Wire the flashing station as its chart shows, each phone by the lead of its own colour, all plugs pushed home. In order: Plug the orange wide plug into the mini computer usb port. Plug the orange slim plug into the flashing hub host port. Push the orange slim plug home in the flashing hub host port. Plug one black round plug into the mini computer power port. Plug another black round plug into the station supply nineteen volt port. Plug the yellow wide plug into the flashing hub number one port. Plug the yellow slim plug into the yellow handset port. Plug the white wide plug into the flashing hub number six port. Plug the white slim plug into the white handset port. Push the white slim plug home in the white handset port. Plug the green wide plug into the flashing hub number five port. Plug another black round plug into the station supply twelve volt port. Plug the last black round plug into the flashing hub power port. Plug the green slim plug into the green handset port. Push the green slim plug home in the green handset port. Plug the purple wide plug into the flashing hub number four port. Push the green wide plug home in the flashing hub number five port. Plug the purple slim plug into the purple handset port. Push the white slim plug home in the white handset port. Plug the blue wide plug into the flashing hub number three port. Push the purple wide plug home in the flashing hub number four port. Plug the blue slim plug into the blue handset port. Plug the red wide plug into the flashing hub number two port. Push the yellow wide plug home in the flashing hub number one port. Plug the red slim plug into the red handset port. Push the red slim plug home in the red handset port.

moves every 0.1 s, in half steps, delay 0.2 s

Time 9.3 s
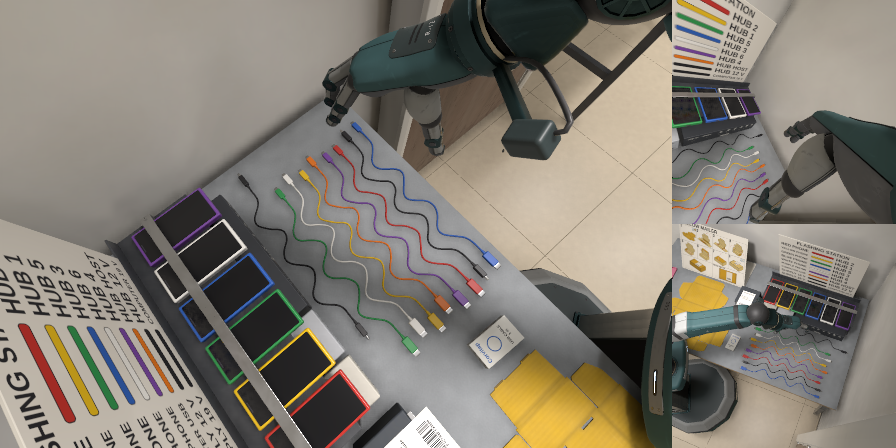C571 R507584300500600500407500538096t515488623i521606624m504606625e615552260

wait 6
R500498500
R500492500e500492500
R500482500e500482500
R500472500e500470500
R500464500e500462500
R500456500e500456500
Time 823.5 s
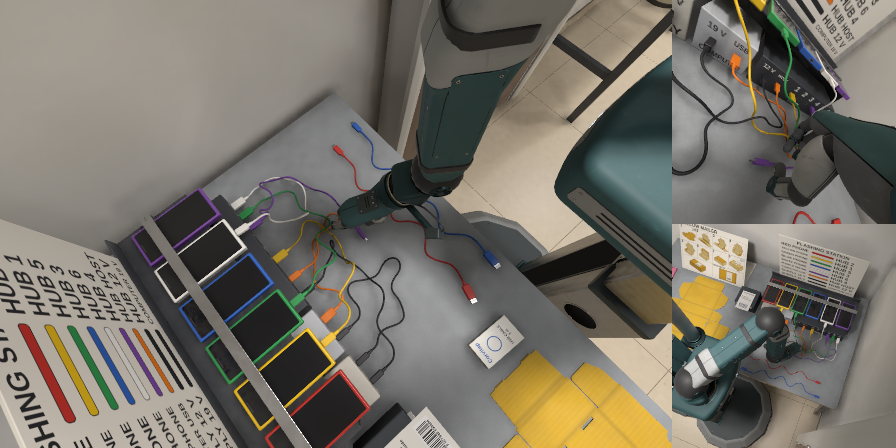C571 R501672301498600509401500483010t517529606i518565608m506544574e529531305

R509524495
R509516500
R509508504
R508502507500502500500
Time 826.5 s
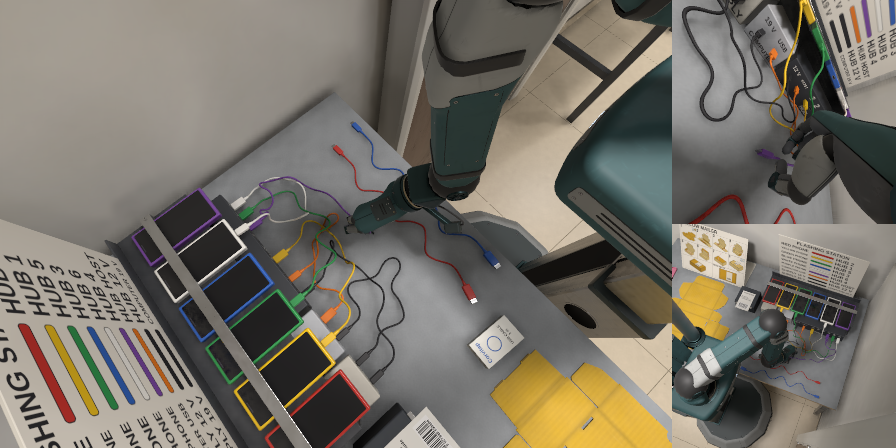C571 R504674305482594530411498455003t518534605i518561607m506543573e528535305

R507512505518480508500t500499501
R505512502512488505500m500500501
R502512499
R499508498
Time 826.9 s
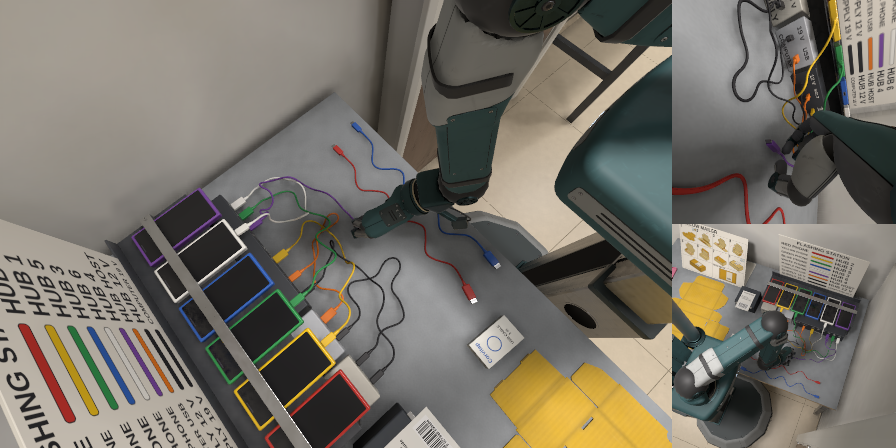C571 R506676306471587539419500441004t518533606i518561607m506543574e526541305

R496506497500500500500
R495504496500498500500
R496502493
R495502491500498500500i499501502
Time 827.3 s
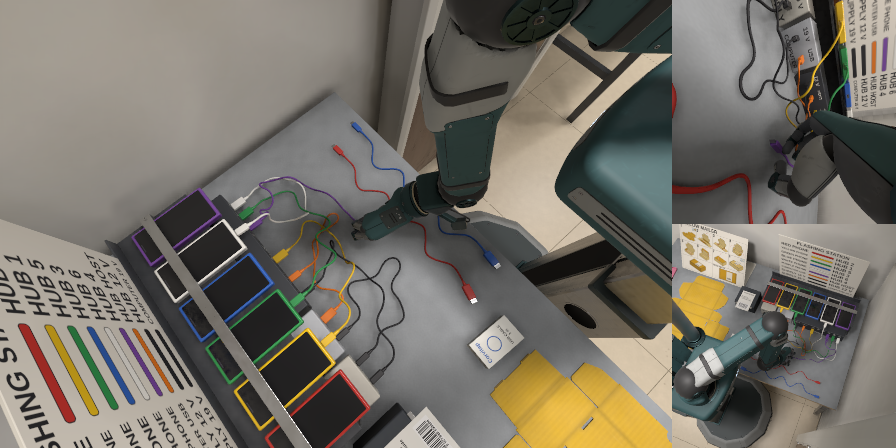C571 R505677306470587540420500440004t518532607i518561607m506543574e526543304

R493504492
R494504494500498500500i499502503
R494506494
R494508494i499504503
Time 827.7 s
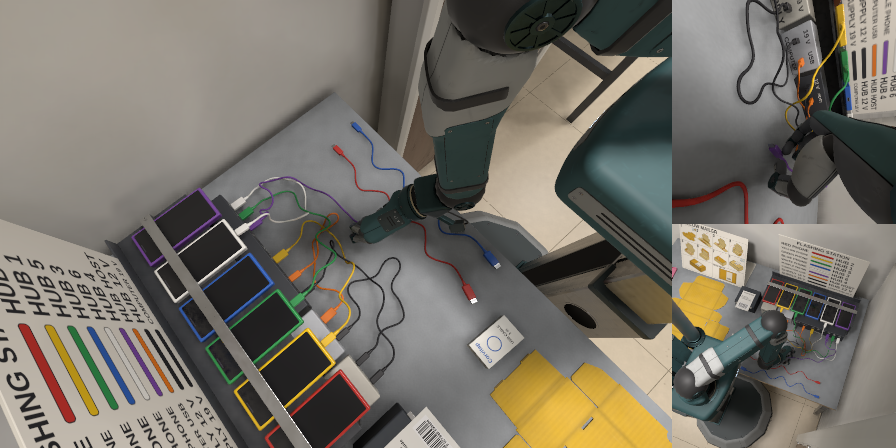C571 R504677304469586539421500439004t518532607i518559606m506543574e526543303

R494510494501498497500
R495512496
R495508496500498500500
R497504495i500499499
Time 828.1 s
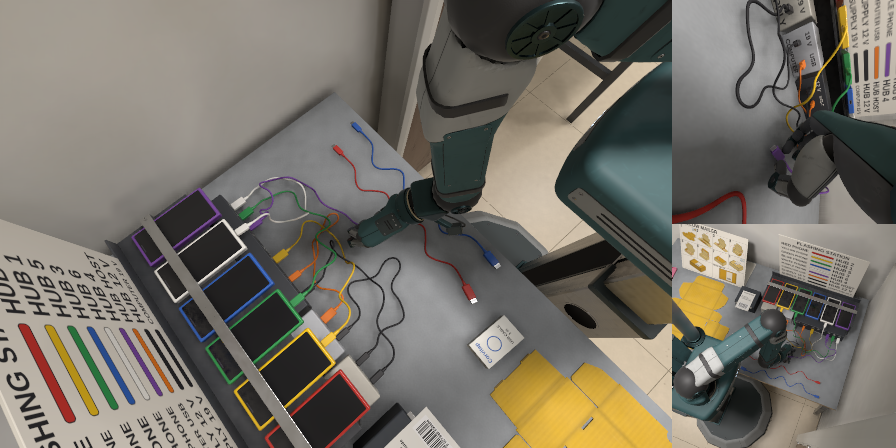C571 R503679303469587539422500437005t518532607i518563609m506543574e526543302

R497506495i500498499
R495508496
R496508497i500499499
hold
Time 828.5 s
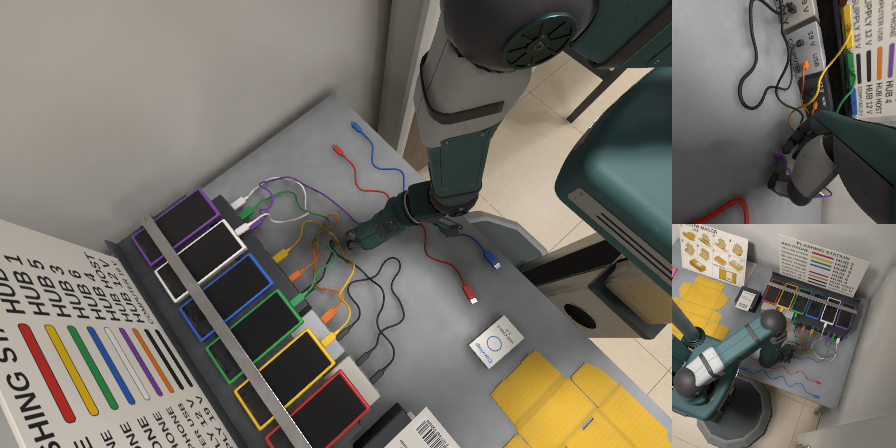C571 R502680302468587539422500437005t518532607i518562609m506543574e526545301

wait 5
Rt501501500
Ri500501501
hold
hold
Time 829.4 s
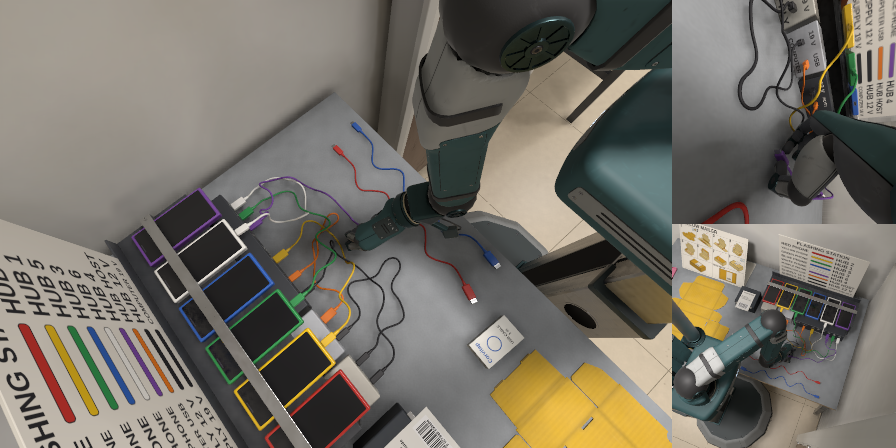C571 R502680302468587539422500437005t517532606i518561607m506543574e526546301

hold
hold
R503496501
R504490503
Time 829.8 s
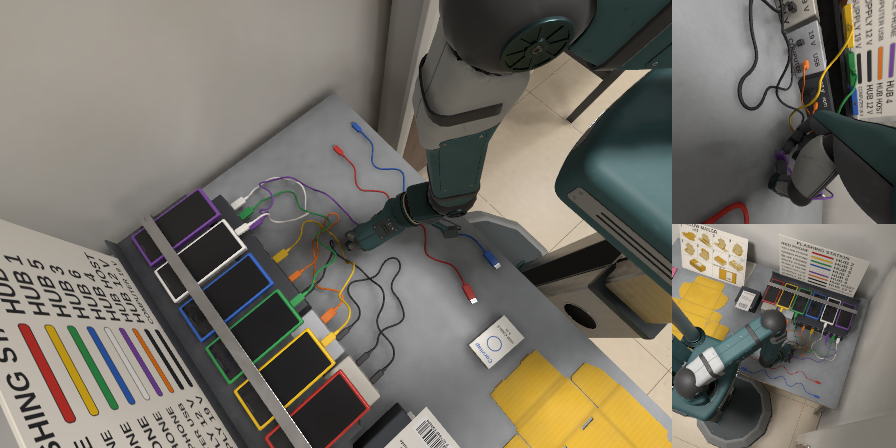C571 R502680302468587538422500437004t517533606i518561607m506543574e526546301

R505484504503498505500
R504482507504496511500
R507486508509492520500
R508488511513490527500
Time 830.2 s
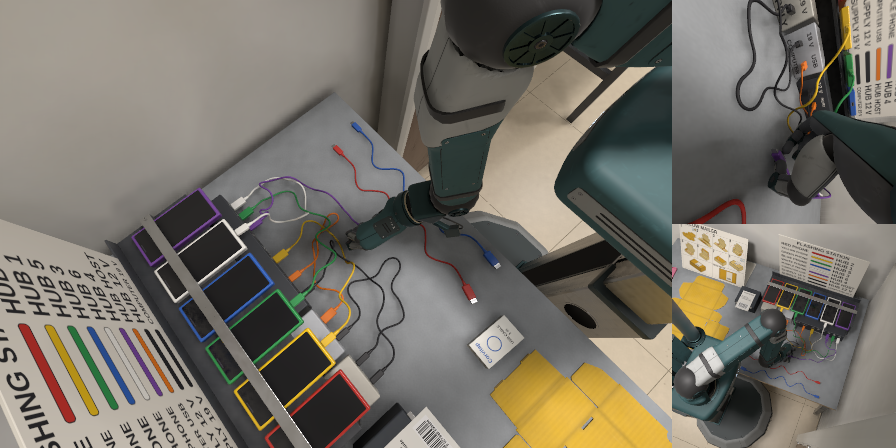C571 R502679302467586539423499436004t518533606i518562608m506543574e526544301

R509490513516490533500
R509488513515490531500
R507494508510494522500
hold
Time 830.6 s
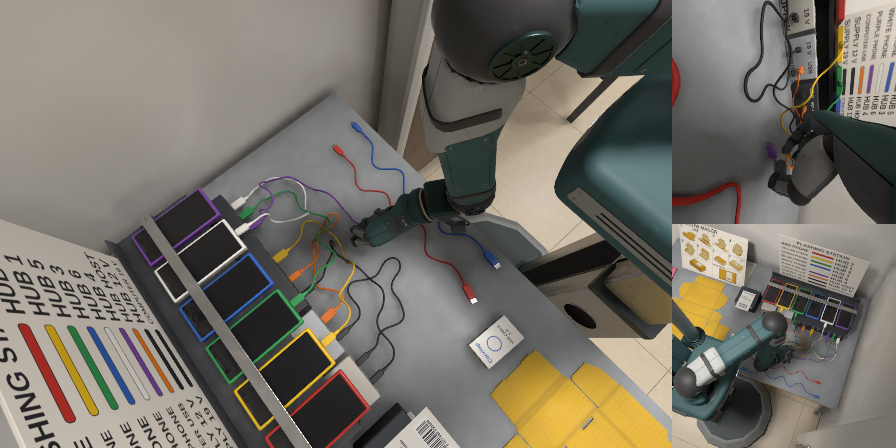C571 R503676304453578542427493432004t518533606i518562608m506543574e525550302

R501500502
Rt500501500i500499500
Rt500502499i500497499
Rt499502500
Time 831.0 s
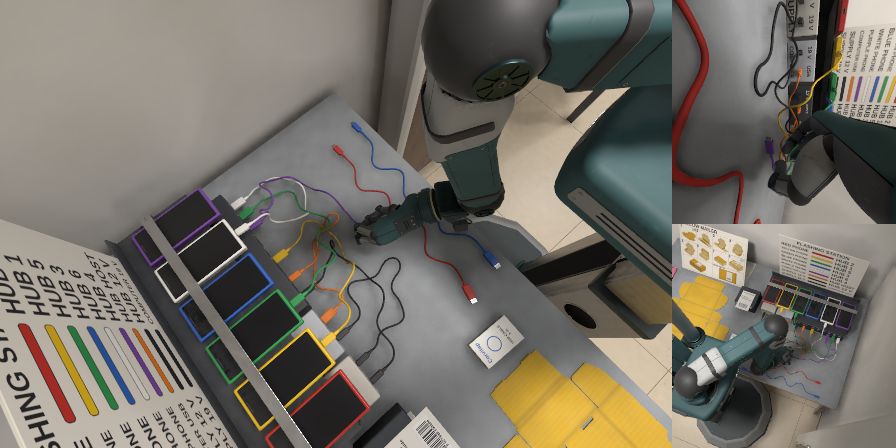C571 R504674305443569544431488429004t518533606i518562608m506543574e524555302

Rt500502499
Rt500501500i500499500
Rt500501499i500498499
Rt500503498i501495498m500500497
Rt500499500i500499500m500501500
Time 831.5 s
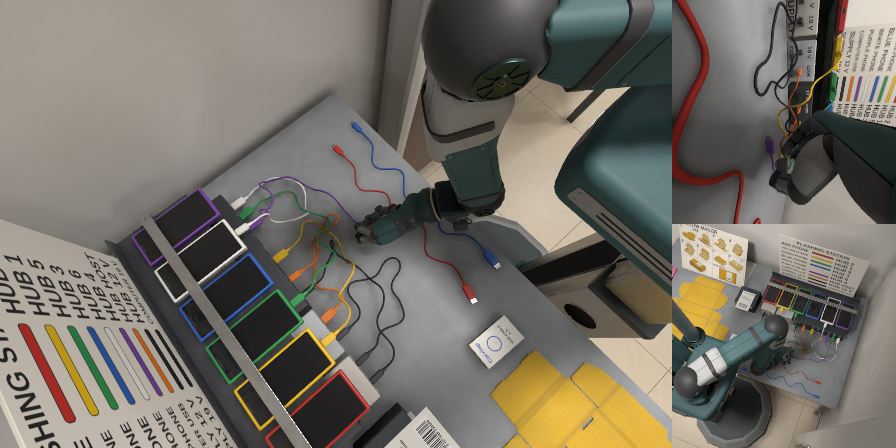C571 R504674305443569544431488429001t518535606i518559608m506543574e524554302

Rt500502499i500497499m500500499
Rt500498502i500502502m500500502
Ri500502501
hold
hold
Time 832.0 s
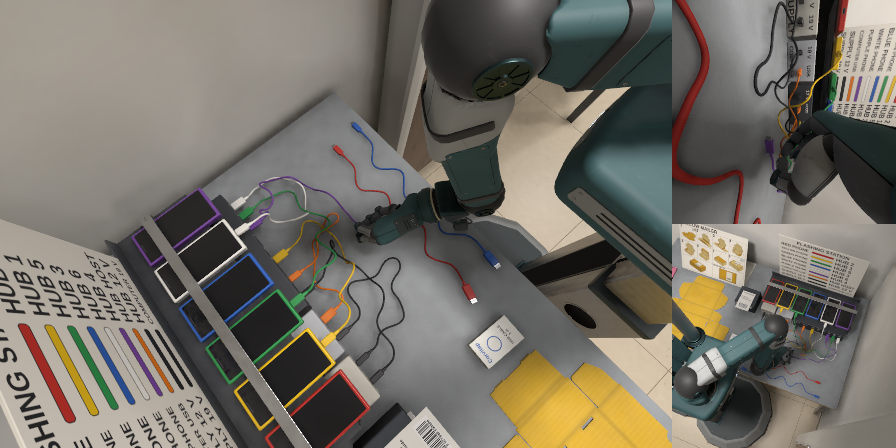C571 R504674305443569544431488429000t518536605i519557607m506543573e524554302

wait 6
R503508501
R505516502
R505516502
R500510500
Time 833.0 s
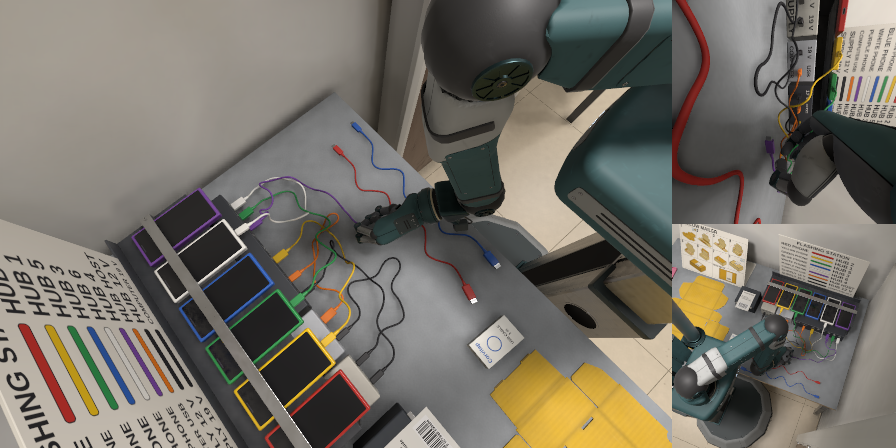C571 R504675305443569544431488429001t518535606i519559608m506543574e524555302

R496504497
R494502494500498500500
R493502492
R492502493i499501501
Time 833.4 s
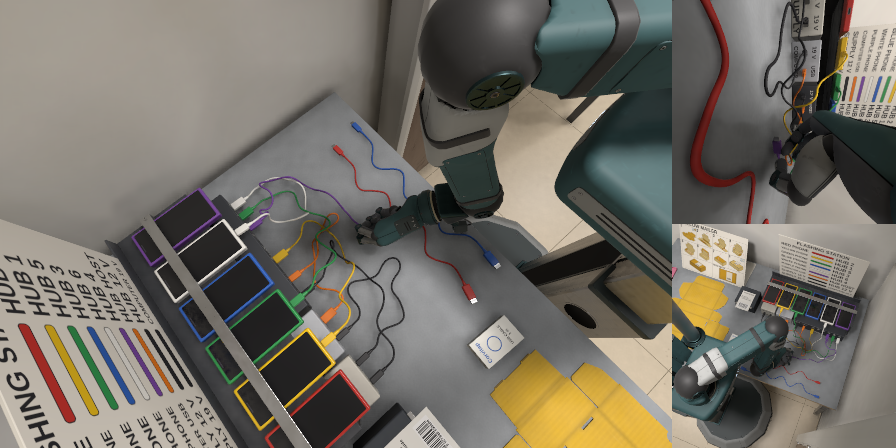C571 R504677305442569544431488429001t518535606i519558607m506543574e524557302

R492502493500498500500
R492504493i499502502
R493506492
R494508494501498497500
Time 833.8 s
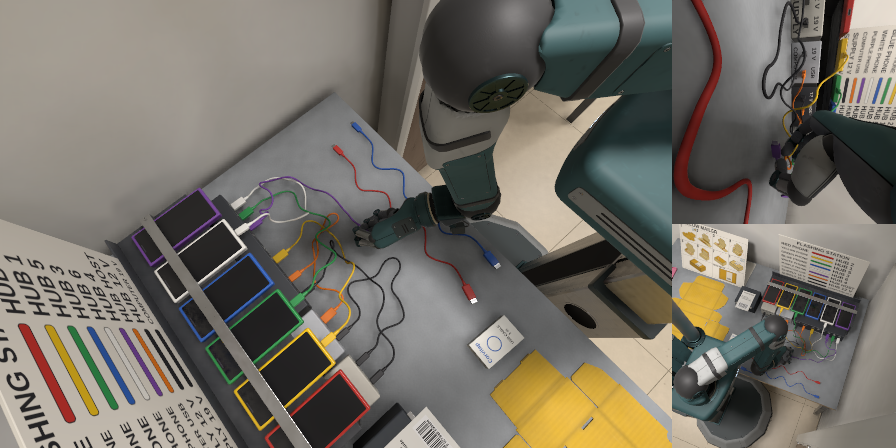C571 R503677304442569543432487428001t518535607i519557607m506543574e524557301

R494510494i499502502
R494510497
R496506497i500499500
Ri500499499
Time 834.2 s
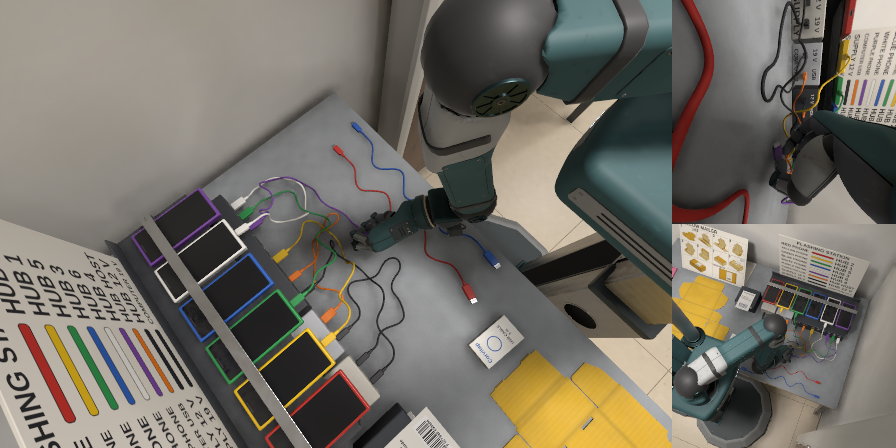C571 R501677302442569543432488427002t518535607i518560608m506543574e524557300

hold
R500500500501500502500i500499499
hold
R500500500500500500500
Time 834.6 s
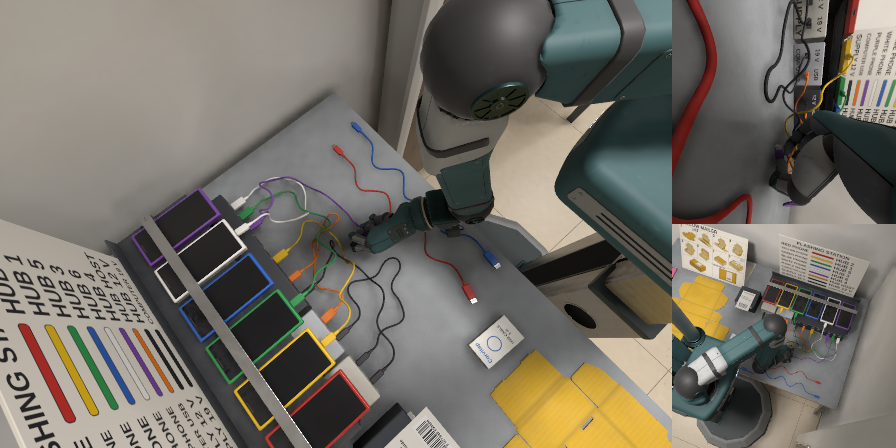C571 R501679302442569543433488427002t518535607i518560608m506543574e524558300

hold
hold
hold
hold
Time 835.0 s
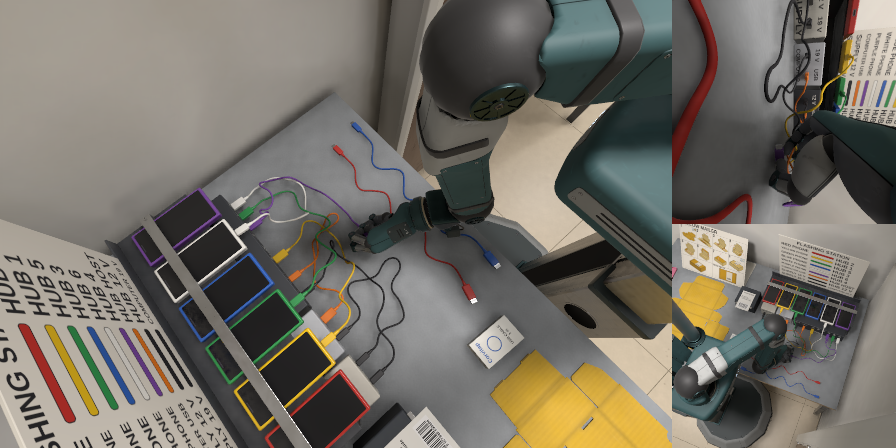C571 R501679302442569543433488427002t518535607i518559608m506543574e524558300

R498494501
R498488501
R501488506500502500500
R508492510
R510496510500502500500
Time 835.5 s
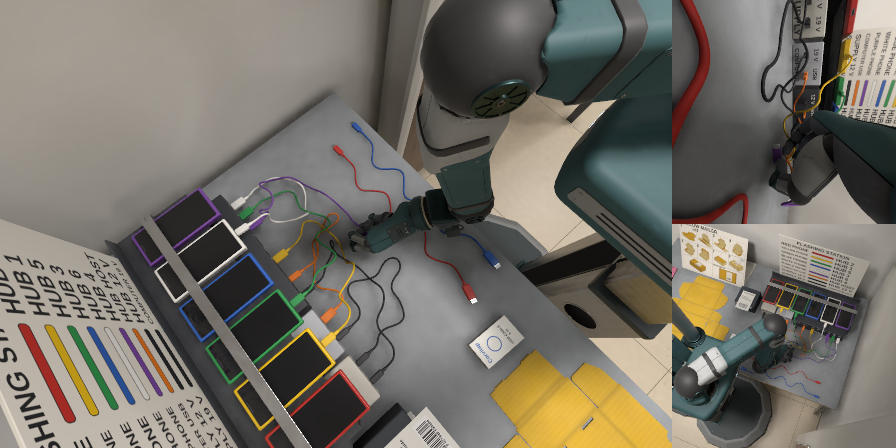C571 R500677302442569543433488427002t518535607i518559608m506543574e524557300

R510498510500502500500
R509502509
R506506506500502500500
R501506502
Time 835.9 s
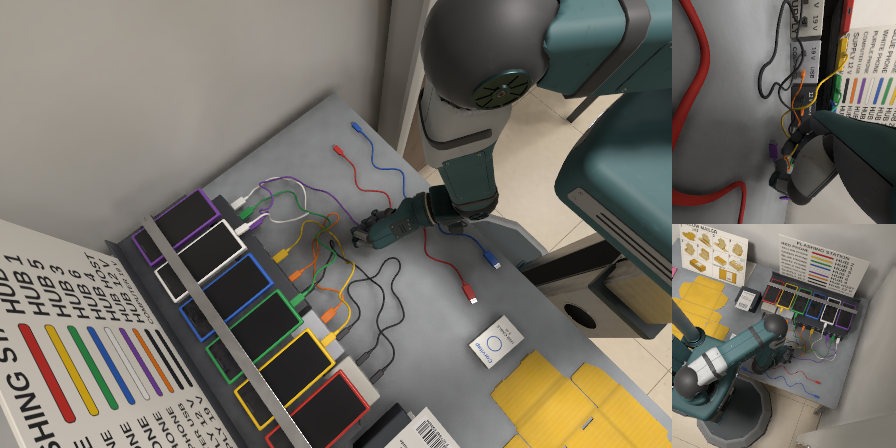C571 R502676303442569543432488428002t518535607i518559608m506543574e524556301

R497504499500500500500
R495504496i500499500
R494504494500498500500
R493504492i500500501
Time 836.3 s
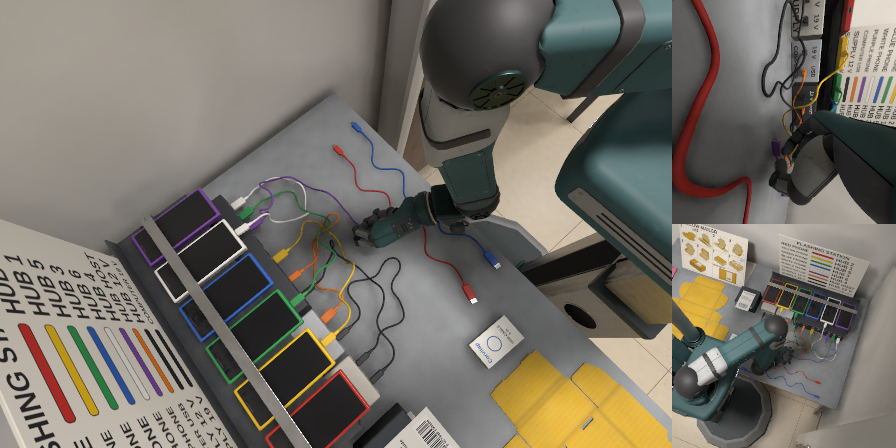C571 R503677304442569544431488429001t518535607i518559607m506543574e524557302

R492504493
hold
Ri500502502
hold
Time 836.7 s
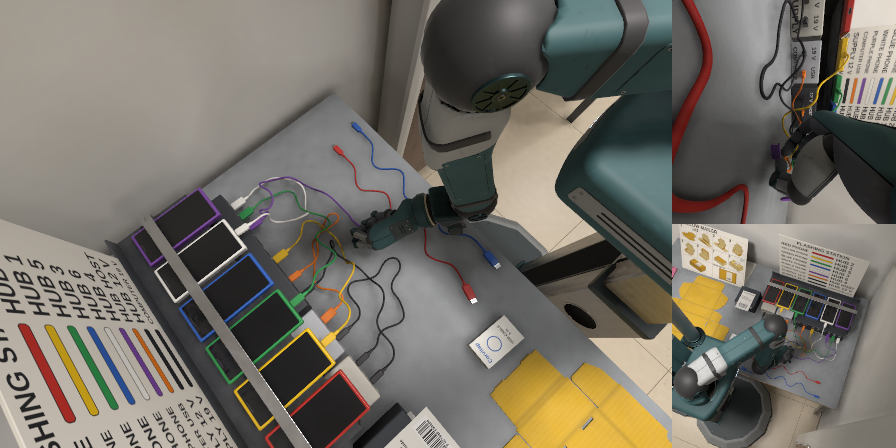C571 R501677303442569543432487428001t518535607i519558607m506543574e524556301

Ri500501502
hold
Ri500498501
Ri500498500
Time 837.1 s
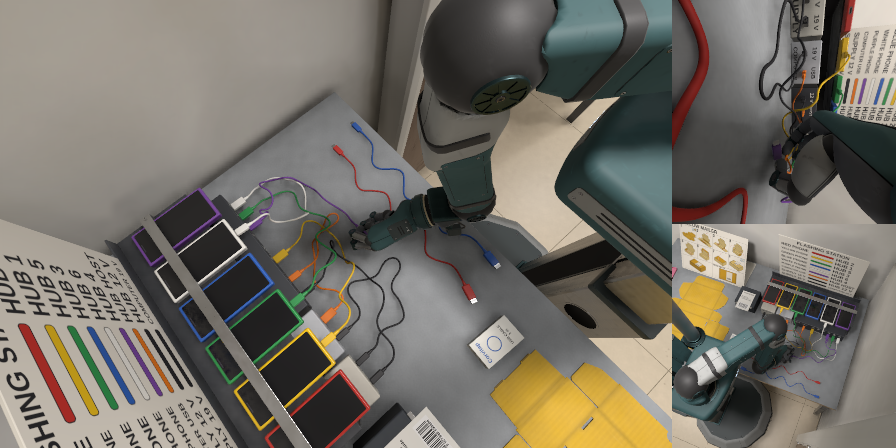C571 R501677303442569543432487428002t518535607i518561609m506543574e524557301

Ri500497499
Ri500497498
Ri500496498
hold
